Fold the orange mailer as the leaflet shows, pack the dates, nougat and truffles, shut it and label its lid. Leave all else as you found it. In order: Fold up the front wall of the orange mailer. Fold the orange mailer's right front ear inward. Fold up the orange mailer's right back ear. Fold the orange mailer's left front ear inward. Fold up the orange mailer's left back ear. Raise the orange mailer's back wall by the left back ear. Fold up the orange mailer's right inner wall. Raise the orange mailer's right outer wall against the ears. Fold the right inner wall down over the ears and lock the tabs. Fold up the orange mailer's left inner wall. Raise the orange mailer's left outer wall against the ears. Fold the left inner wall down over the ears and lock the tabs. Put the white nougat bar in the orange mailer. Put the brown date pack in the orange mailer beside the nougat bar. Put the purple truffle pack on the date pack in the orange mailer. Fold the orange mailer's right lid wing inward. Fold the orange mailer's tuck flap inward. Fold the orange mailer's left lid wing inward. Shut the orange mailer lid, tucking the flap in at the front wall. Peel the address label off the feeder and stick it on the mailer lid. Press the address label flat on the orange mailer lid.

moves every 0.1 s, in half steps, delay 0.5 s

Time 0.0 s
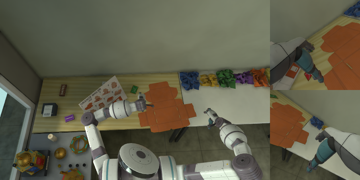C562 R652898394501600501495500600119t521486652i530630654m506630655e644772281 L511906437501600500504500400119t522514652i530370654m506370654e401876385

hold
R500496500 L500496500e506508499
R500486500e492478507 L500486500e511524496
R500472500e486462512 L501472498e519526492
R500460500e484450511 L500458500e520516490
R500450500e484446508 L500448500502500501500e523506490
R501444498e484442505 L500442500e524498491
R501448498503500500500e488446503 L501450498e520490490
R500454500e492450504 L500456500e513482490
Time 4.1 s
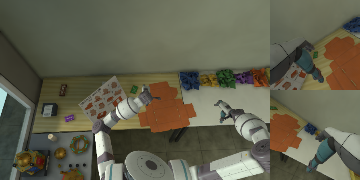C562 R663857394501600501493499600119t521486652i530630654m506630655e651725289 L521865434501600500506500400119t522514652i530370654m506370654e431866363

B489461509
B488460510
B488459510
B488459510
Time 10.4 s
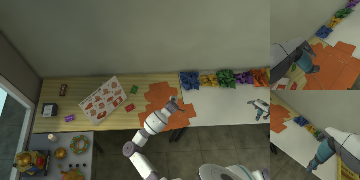C562 R729857398500600501479499598086t521486652i522629653m508555593e731725293 L575886421500600500472500404020t521473653i523420655m508445593e489873323

L486532505500522500500t500499500i500500501
L486534505500522500500t500497500i500502500
L488532503500522497500t501485496i502515495m500500497
L486532502500520497500t500499500i500500499m500499500
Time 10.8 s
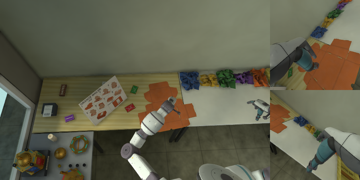C562 R729857398500600501479499598086t521486652i522629653m508555593e731725293 L572893422500600500457500410006t521462653i524425654m508445593e486873320

L486532505500520500500t499501501i499495501
L486532505500522500500t499505502
L488532503500522500500
L486532505500520500500
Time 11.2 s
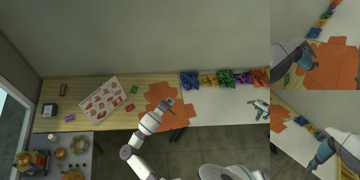C562 R729857398500600501479499598086t521486652i522629653m508555593e731725293 L570900423500600500443500418000t522458652i524429654m508446593e484874318

L486532505500520500500
L488532503498522499500
L488534503498522499500
L488534503500522500500
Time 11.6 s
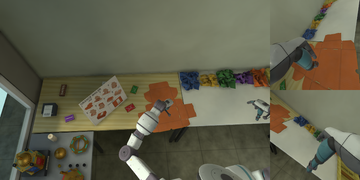C562 R729857398500600501479499598086t521486652i522629653m508555593e731725293 L567907424500600500431500427004t521459653i524425655m508445593e483875316

L488532503500522500500
L488532503500520500500
L486532505500520500500
L486534505500522500500
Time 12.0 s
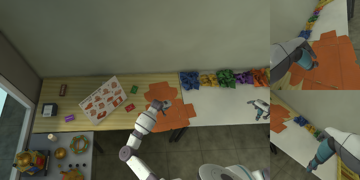C562 R729857398500600501479499598086t521486652i522629653m508555593e731725293 L564913424500600500421500439004t521459653i524425655m508445593e483875316

L488532503500522500500
L488530503500520500500
L492520501500512500500
hold
